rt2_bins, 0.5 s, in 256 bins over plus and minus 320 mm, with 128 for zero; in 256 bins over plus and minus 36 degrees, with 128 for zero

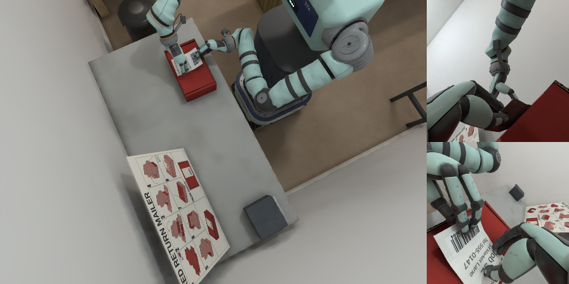R 563 -62 877, 0 2 -100, 1 100 2, 27, tips 10 20 104, 17 59 105, 3 59 105. L 492 -70 887, 88 1 -47, -47 -1 -88, 0, tips 12 -34 105, 18 -43 106, 3 -45 105. Base. Camera 660 413 1772, -8 -16 -98, -90 44 0

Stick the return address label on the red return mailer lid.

0 126 128 128 128 128 128 170 129 128 128 128 128 128 128 128 128 128 128 128 128 128 128 255 128 128 128 128 128 128 128 128 128 128 128 128
